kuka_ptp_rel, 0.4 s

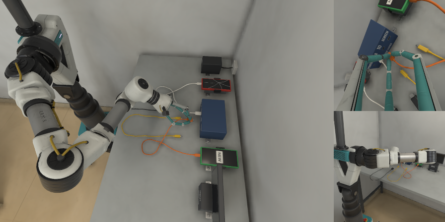R joints 99 62 -116 133 23 -73 -81, 645 -249 58, 73 -12 -68, -67 10 -74, 6, tips 0 -2 198, 12 5 199, -12 5 199. Torso joints 252. Base. Camera 553 -658 781, -1 54 -84, 100 -3 -3

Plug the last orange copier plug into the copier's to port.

PTP_REL {A1 -0.01, A2 -0.53, A3 0.34, A4 -1.66, A5 0.58, A6 1.06, A7 -0.56}
GRIP(0.0)
